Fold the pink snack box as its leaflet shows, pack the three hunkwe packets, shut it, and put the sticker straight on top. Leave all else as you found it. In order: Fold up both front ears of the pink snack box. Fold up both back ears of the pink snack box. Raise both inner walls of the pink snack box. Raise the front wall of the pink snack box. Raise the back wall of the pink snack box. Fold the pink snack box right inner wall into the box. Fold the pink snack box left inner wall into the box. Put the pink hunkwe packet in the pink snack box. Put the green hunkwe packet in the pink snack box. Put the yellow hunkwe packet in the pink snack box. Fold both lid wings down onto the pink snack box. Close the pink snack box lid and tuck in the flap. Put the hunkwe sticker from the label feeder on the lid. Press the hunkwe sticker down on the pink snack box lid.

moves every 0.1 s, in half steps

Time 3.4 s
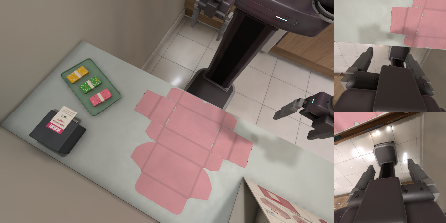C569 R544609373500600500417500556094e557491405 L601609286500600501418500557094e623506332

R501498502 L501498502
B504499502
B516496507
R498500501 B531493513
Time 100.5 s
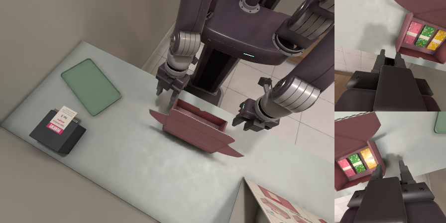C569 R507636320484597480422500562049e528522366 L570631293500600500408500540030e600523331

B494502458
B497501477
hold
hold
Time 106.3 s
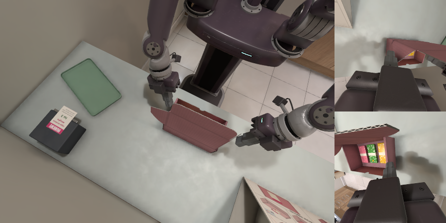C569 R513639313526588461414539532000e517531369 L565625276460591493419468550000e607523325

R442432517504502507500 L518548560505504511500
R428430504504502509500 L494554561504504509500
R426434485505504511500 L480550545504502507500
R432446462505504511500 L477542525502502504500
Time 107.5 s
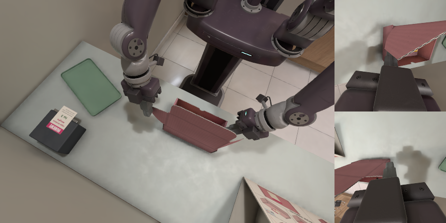C569 R496623298516592464411530535000e514530367 L563642288453588497423461551000e604529319

R553500536
R556500528
R558500514
R555500502
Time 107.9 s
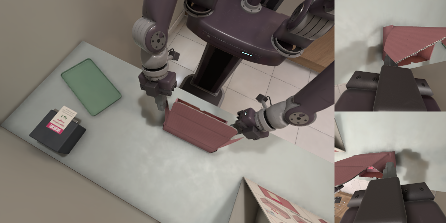C569 R507623303516592464411529536000e520525370 L563642288453588497423461551000e604530318

R542498495 L504504503
R507498496 L511490499
R475496503499500498500 L521472497
R455494504497498495500 L532452484498498496500
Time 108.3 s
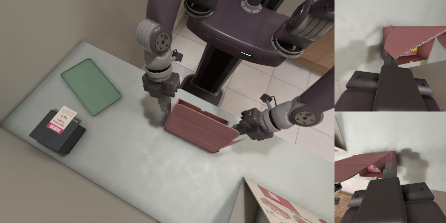C569 R507623302517592464411530535000e521525370 L566639287453588497423461551000e605528320

R453490499495496489500 L541440471497498495500
R464486486490494480500 L543434457496498493500
R480484477489494477500 L539434443496498491500
R491488482490496485500 L519442435495498489500
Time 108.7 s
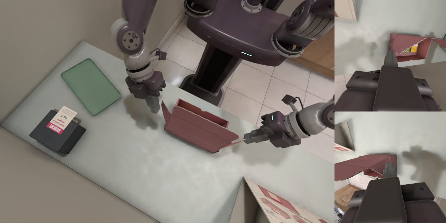C569 R501621299529587460415542530000e513529369 L573627279457590494421465550000e612522324

L496454433496498493500
R500498500499500498500 L467470451502500504500
L449482474507504514500
L443494492510506520500
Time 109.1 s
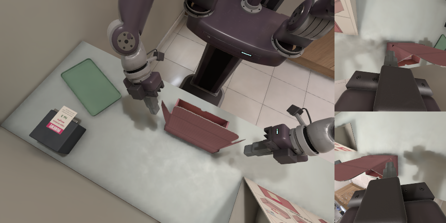C569 R500620298532585459416545529000e512530369 L566620268454589497423462550000e610524321

L450498502507506519500
L471500505504504513500
R502498504 L490498503
hold
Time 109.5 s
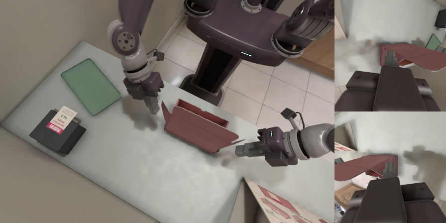C569 R500620298532585459416545529000e512530369 L561620268448585501427455551000e609527318

hold
hold
hold
R520498499 L500500513500498500500
R538498497500498500500 L496500524
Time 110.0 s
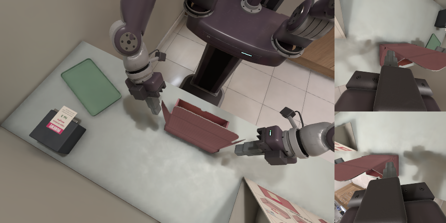C569 R503620298532585459416545529000e513529369 L561621270448585500426455550000e609527319

R543496497 L491498527500498500500
R536496496 L486498522
R527498496 L482498518
R523500498 L484500517
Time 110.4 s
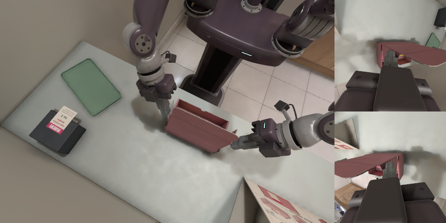C569 R510620297532585459415545528000e517528368 L558621274448585500426455550000e607525321

R520504515 L495504527
R523508533 L512508539
R527518547 L520518550
R530526552 L520526555
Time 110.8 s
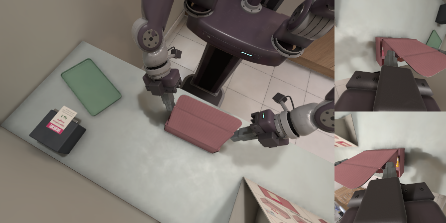C569 R514622303531585458415545528000e519526371 L561623281448585499426455550000e608523324

R529536550 L519536553
R526544545 L517544548
R523552538 L514552542
R522554532 L511554537
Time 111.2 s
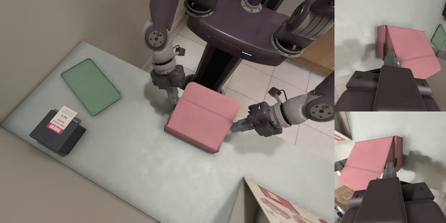C569 R518631312531585458415545529000e519526373 L565632290448585499426455550000e609523324

R517552525 L508552530
R512544521 L506546522
R498528519 L513530509
R486506516 L520512495
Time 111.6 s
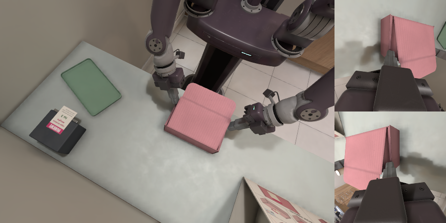C569 R518639316532585459415545528000e518530371 L567639292448585500426455550000e608527320

R486474516503498501500 L509502482
R496444520508500503500 L490500476
R503420521512502503500 L480502472
R506406522515502504500 L477502471
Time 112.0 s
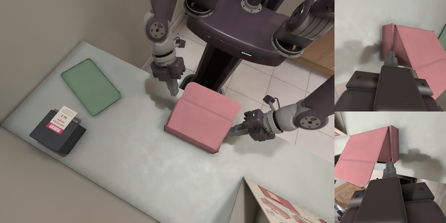C569 R518627319530588464415542531000e520523377 L565640287448585500426455550000e607529318

R515400517515500504500 L481504474
R528404507515500504500 L485506478
R547422491515502504500 L492512488
R566444476518502505500 L496514497
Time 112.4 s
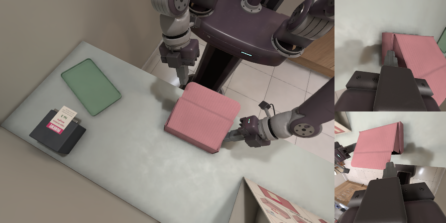C569 R525609320527592473414536536000e529515386 L562642283448585500426455550000e605532315

R583472464517502503500 L500510500
R588490457515500504500
R587498455512500503500
R584500459512502501500
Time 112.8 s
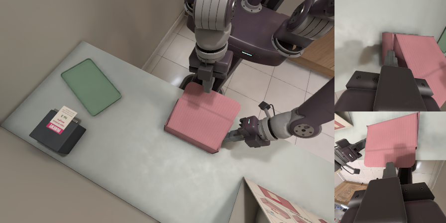C569 R542607311524596484413528541000e536516380 L562642283447585501426454550000e605533314

R574500464510502502500
R557500475507500501500
R533500486504500500500
hold
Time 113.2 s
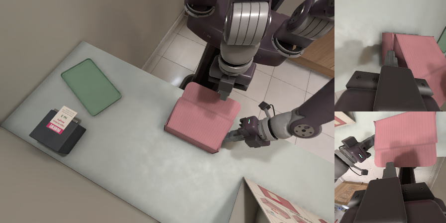C569 R552607306522597489413525543000e541519374 L562642283447585501427454550000e605533314

hold
hold
hold
R500522496
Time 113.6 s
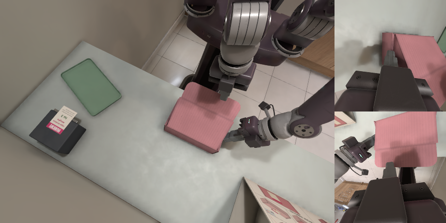C569 R552607306523597488413525543000e541519373 L562642283447585501426454550000e605533314

R504546494
R510562506
R517564525
R517568534
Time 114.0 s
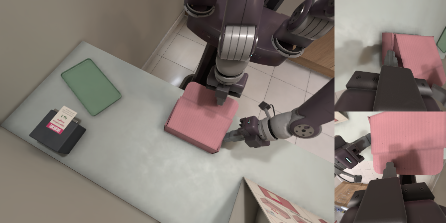C569 R554619308523597489413525543000e541522369 L562642283447585501426454550000e605533314

R516570532
R510570526
R510570524
R510562526
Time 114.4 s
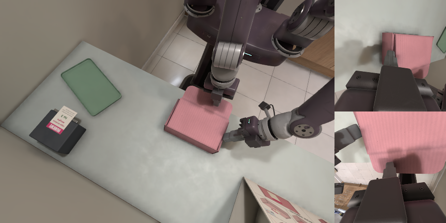C569 R557634313523597489413525543000e543526365 L562642283447585501426454550000e605533314

R513550527
R511542523
R509540518
R499540503
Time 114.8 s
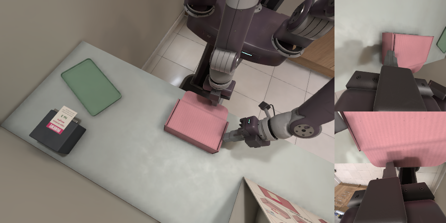C569 R559644318522597488413525543000e544530362 L562642283447585501426454550000e605533314

R492544488
R487538478
R487530478
R497510495
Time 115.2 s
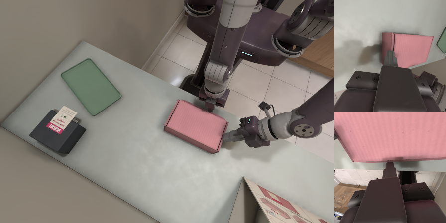C569 R557652314523597489413525543000e543536356 L562642283447585500426454550000e605533314

R508490516
R517478534 L499506503
R519470540
R518458538
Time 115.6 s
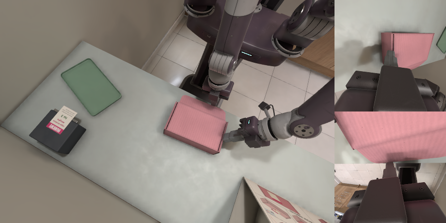C569 R560647320522597488413525543000e545532360 L562642283447585500426454550000e605533314

R515448531
R509448518
R504458507
R499476503
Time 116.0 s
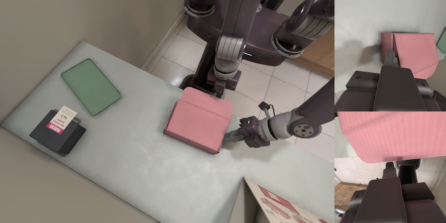C569 R562637323522597488413525543000e545525368 L562642283447585500426454550000e605533314

hold
hold
hold
R494486492499494498500
R487474482499490498500
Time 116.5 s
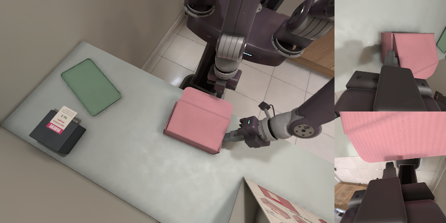C569 R561636323523597489413526542000e545524369 L562642283447585500426454550000e605533314

R483476475500490500500
R485488474
R486504471
R485514469
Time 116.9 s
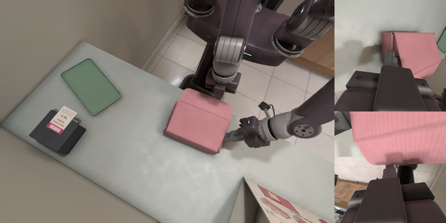C569 R558634317524597490411526538000e543525367 L562642283447585500426454550000e605533314

R484520468
R482520464
R483520461
R484518463
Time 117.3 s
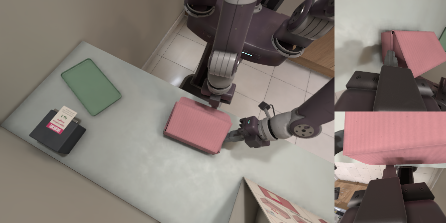C569 R555638310524597490411526538000e541530360 L562642283447585500426454550000e605533314

R487516473
R491514482
R496516491
R498516496 L500502500
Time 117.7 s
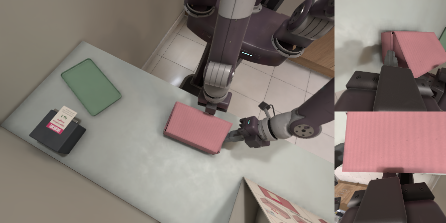C569 R553641305524597490411526538000e540534356 L562642283447585500426454550000e605533314

R497512499 L503486492
L503466483
L496436478
L480422483499498498500
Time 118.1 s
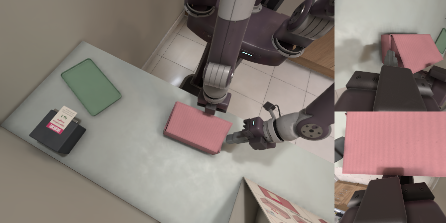C569 R553642305524597490411526538000e540534356 L562635280447585500426454550000e607530317

L459442502497494495500
L442472522496488491500
L450498529496488491500
L469512528497494495500
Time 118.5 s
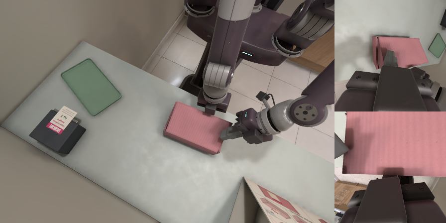C569 R553642305524597490411526538000e540534356 L553628283452588494421460546000e602525325

L490522525499498498500
R501506502 L502530521
R504498507 L503526516
R506490517 L503518510
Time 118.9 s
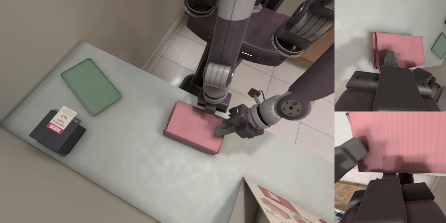C569 R553642305524597490411526538000e540534357 L553633286453588494420461545000e600526325

R511482528 L502518508
R512478539500498500500 L503524510
R503474552 L503524510
R488470562 L504522507
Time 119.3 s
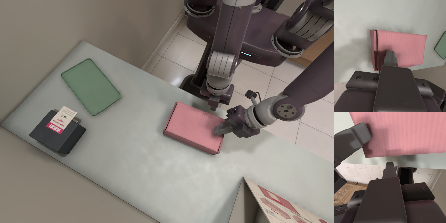C569 R555638312524597490411526537000e541529362 L553638288453588494420461545000e599528323

R468468562 L502520504
R456470560 L502516504
R457476548 L499510503
R467482536
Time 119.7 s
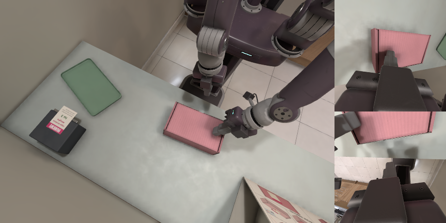C569 R547632324524596489411526537000e538522372 L553641288453588494420461545000e598530321

R481490520
L501500502
hold
hold
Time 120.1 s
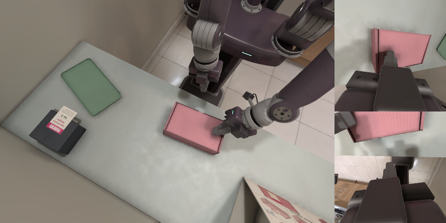C569 R545631326524597490411526537000e537521374 L553641288453588494420461545000e598530321

R474504502499500507500 L503486501
R444508499495500513500 L506472499
R414512497493498521500 L513458496
R394516496492496529500 L520454490
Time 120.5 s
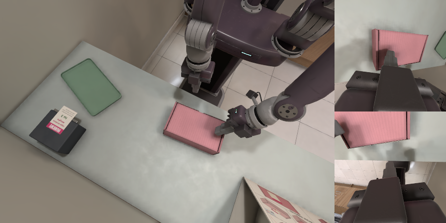C569 R535632325516598487409519536000e534521374 L554637287453588494420461545000e600527323

R383516497491496531500 L522460489
R380514496489494532500 L518470491
R379510494486490531500 L512482497
R380508492482488531500 L504494500
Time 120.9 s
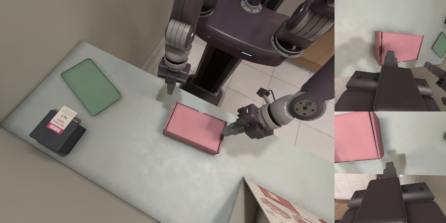C569 R514635324498598482405504531000e527523374 L558630285453588494420461545000e604524326

R381504489479484530500
R383500488479482530500
R387498493482482531500
R392496497484484532500e472534525 Le498502496
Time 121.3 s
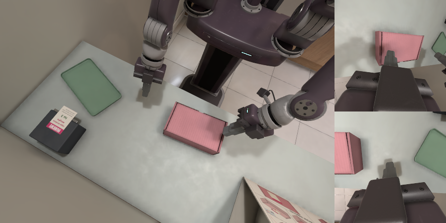C569 R487637321480592466403486520000e518526374 L558630285453588494420461545000e604524326

R394494501487484533500e489552546 Le498502496
R394492505489484537500e498566555 Le498500496
R395488509492484537500e501570553 Le497500495
R401488511494484538500e504574549 Le498498496
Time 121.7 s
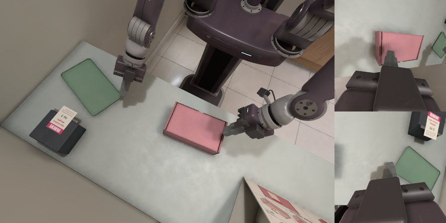C569 R467636321464582456407465510000e517537382 L558630285453588494420461545000e604523325

R407488510494484538500e506576544 Le498502496
R413488509496484538500e505576538 Le499502498
R421486507496484538500e503572530 Le500500500
R428486504496482538524e492552515
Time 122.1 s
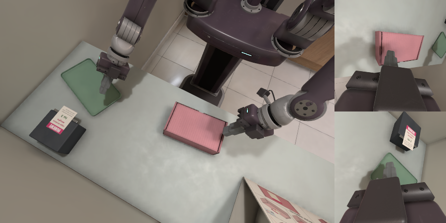C569 R449634322450569448419442501000e517551389 L558630285453588494420461545000e604523325

R437486499496482538500e481534502
R443486497498482537500e474524497
R451486495497480535500e471518494
R456488492495478536500e465516493
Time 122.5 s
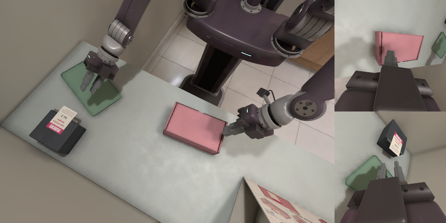C569 R437632321442555440436424492024e511556389 L558630285453588494420461545000e604523325

R464490491495478536500e463518493
R471490490494478534500e466522494
R479490488494476534500e470526497
R486492489494476534500
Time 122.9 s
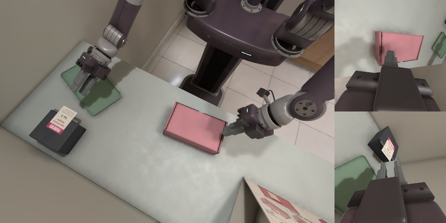C569 R430631318442539428458410486024e504560388 L558630285453588494420461545000e604523325

R493492490495478531500
R497494490495478531500
R502494490493476532500
R505496493493476530500
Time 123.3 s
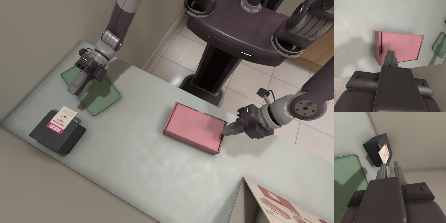C569 R428630316448523418482403484024e500567389 L558630285453588494420461545000e604523325

R507496496494484519500
hold
hold
hold
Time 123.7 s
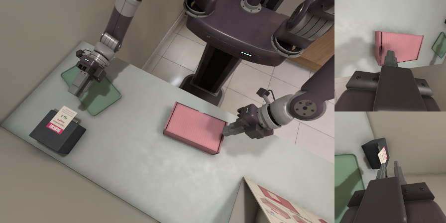C569 R429630315452517414491401485024e498570389 L558630285453588494420461545000e604523325

hold
L503498501
R503496501
L504498500
hold
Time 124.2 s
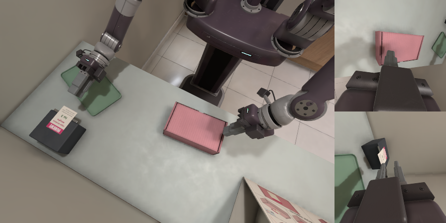C569 R429629315452517414491401485024e498569389 L558630285453588494420461545000e604523325

hold
hold
R494518492501498502500
R485538483
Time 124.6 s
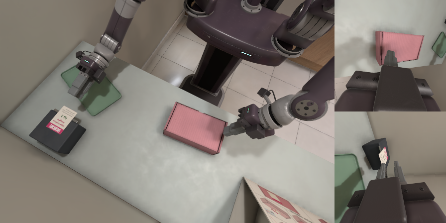C569 R428632314452517414492401485024e497571389 L558630285453588494420461545000e604523325

R479546475500496500500
R479542475500496500500
R481530474
R482516473
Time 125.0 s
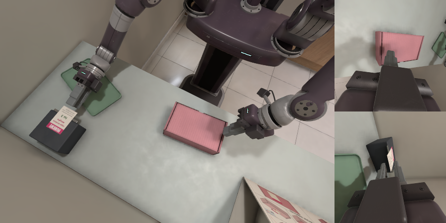C569 R423640308454517413492401485024e492580385 L558630285453588494420461545000e604523325

R484504472
R487500473
R494498483
hold
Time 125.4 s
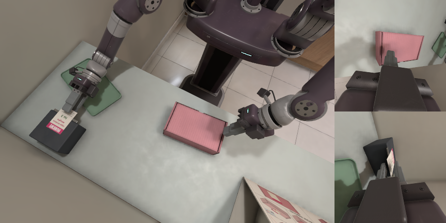C569 R421641303454517413492401485024e490584382 L558630285453588494420461545000e604523325

hold
R501496502500500500476
hold
hold
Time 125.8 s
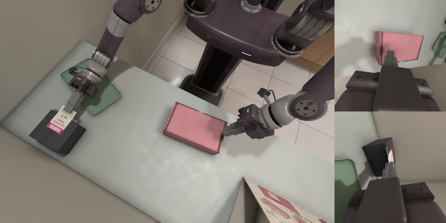C569 R421640303454517413492401485000e490584382 L558630285453588494420461545000e604523325

hold
hold
hold
R504488505505500497500
R507474510509500496500
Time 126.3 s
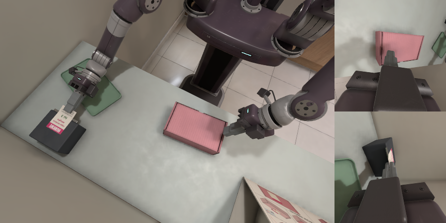C569 R421640303454519413491402484000e491582382 L558630285453588494420461545000e604523325

R509464514511500495500
R510460515511500495500
R510454515516500492500
R512446516520498490500
